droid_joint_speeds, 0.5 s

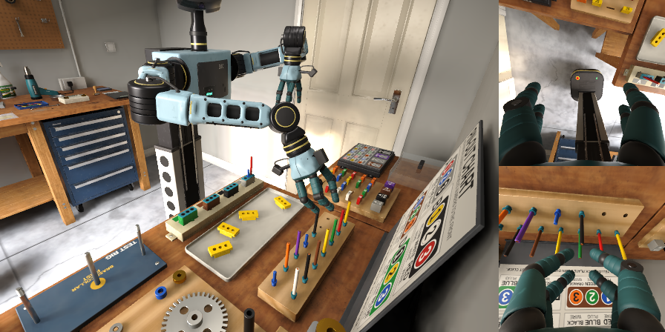R joints 87 54 -92 83 -113 57 131, 662 -330 137, 57 -5 -82, 8 100 0, 21, tips 19 -18 131, 19 19 131, -19 19 131, -19 -19 131. L joints 104 31 -82 106 -74 101 -13, 408 69 262, 0 0 -100, 0 -100 0, 112, tips 19 66 131, 19 -66 131, -19 -66 131, -19 66 131. Torso joints 748. Base. Camera 738 -850 482, -42 78 -46, 88 48 2

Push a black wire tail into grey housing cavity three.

[-0.11, -0.03, -0.02, -0.04, -0.08, -0.11, 0.05, 0.81, 0.000, 0.000, 0.000, 0.000, 0.000, 0.000, 0.000, 0.000, 0.000, 0.000, 0.000, 0.000, 0.00, 0.00, 0.00, 0.00, 0.00, 0.00, 0.00, 0.00, 0.000, 0.000, 0.000, 0.000, 0.000, 0.000, 0.000, 0.000, 0.000, 0.000, 0.000, 0.000, 0.000, 0.000, 0.000, 0.000]
